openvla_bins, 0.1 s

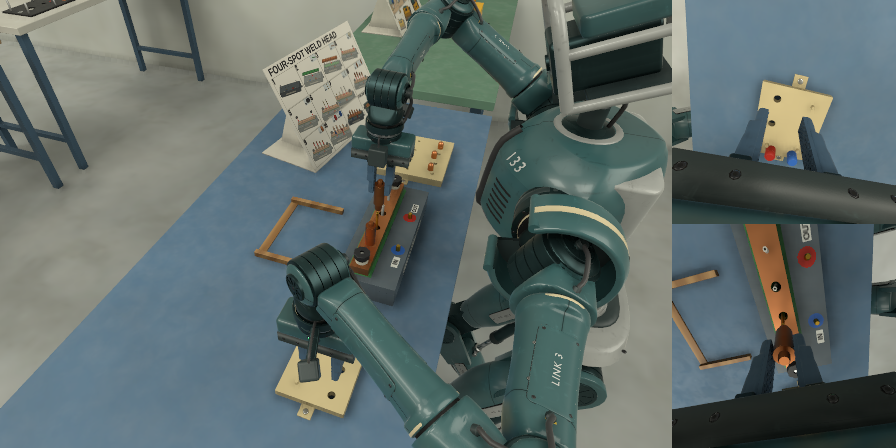R 89 -75 898, 1 74 67, 94 23 -26, 22. L -21 215 675, 0 74 67, -94 -23 26, 35. Base. Camera 736, -1 -74 -68

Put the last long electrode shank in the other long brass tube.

128 131 131 128 128 128 0 128 128 128 128 128 128 82 128 128 128
